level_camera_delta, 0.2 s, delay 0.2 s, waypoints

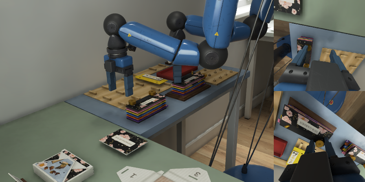R 136 432 1171, 0 100 0, -3 0 -100, 34. L -80 404 1007, 0 100 0, -71 0 70, 75. Base. Camera 504, -2 38 93, 100 6 0

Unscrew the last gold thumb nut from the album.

R500500500500594500500 L499500500500500500500
